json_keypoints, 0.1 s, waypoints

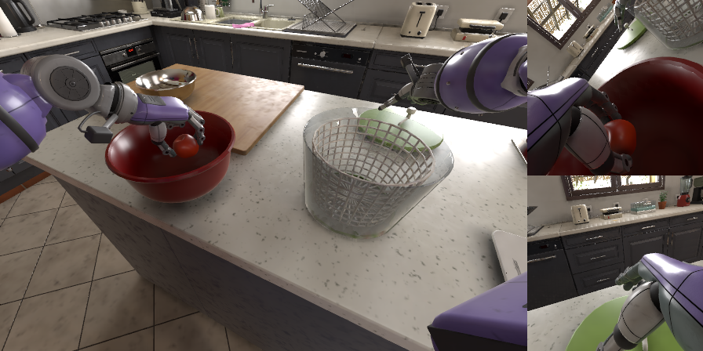R 671 -637 90, 68 -1 -74, 16 -98 15, 96, tips 15 -12 123, 21 106 124, 4 106 125, -13 107 122. L 614 3 106, 23 -12 -96, -30 94 -19, 47, tips 15 -16 124, 24 -78 125, 6 -78 125, -10 -43 56. Camera 174 -27 390, 69 -24 -68, -33 -94 0
{"right": {"points": [589.9, -636.3, 178.4, 662.0, -580.7, 81.1, 680.3, -693.8, 99.0], "thumb": [15.0, -12.1, 123.0], "index": [21.1, 105.7, 124.2], "middle": [4.0, 106.3, 125.3], "ring": [-12.5, 106.7, 121.6]}, "left": {"points": [586.2, 17.9, 222.1, 604.4, 34.6, 100.0, 624.2, -27.8, 112.7], "thumb": [15.1, -16.2, 124.1], "index": [23.6, -77.7, 125.4], "middle": [6.1, -78.1, 125.3], "ring": [-10.1, -42.7, 55.7]}}

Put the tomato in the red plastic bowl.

{"right": {"points": [589.7, -636.4, 179.1, 661.9, -580.7, 81.8, 680.1, -693.9, 99.7], "thumb": [14.9, -12.0, 123.1]}, "left": {"points": [586.1, 18.0, 172.0, 606.5, 27.9, 51.3, 622.1, -21.1, 61.3], "thumb": [16.0, -29.0, 122.2], "index": [23.3, -70.7, 124.5], "middle": [6.0, -72.7, 123.5], "ring": [-10.1, -42.4, 55.9]}}
